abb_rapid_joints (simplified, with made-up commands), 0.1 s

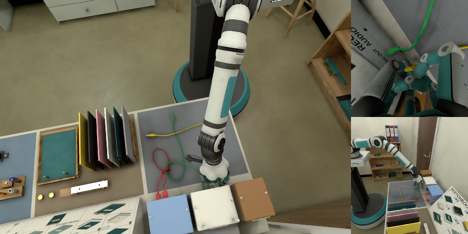R joints 24 72 62 31 27 -142, 782 -257 39, 44 6 -90, -6 100 4, 11, tips 0 -12 149, 26 -8 108, 8 12 148, -6 13 148, 20 6 93. Torso joints 733. Base. Camera 867 -400 927, -40 4 -91, 19 98 -4
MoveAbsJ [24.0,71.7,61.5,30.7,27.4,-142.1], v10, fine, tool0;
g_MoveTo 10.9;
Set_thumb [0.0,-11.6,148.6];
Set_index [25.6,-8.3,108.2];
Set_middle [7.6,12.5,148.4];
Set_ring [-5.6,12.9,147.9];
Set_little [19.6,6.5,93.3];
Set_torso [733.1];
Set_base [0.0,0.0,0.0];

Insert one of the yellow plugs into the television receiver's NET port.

MoveAbsJ [24.6,72.4,60.2,34.2,29.0,-144.8], v150, fine, tool0;
g_MoveTo 0.0;
Set_thumb [0.0,6.9,137.0];
Set_index [25.8,-8.2,108.6];
Set_middle [0.3,0.4,141.5];
Set_ring [-0.3,0.0,140.9];
Set_little [19.6,6.5,93.0];
Set_base [0.1,-0.1,0.0];
